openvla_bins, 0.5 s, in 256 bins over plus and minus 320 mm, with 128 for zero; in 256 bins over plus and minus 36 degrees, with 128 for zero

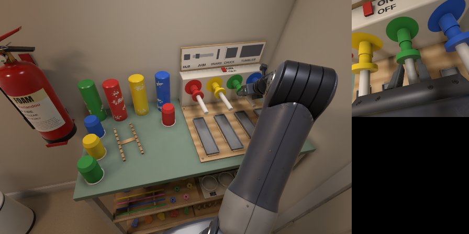R 336 -118 841, -15 5 99, 98 -15 15, 32. Base. Head -12 44. Camera 637, 0 -72 -70

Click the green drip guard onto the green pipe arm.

127 124 131 129 128 128 75 128 128 128 128 128
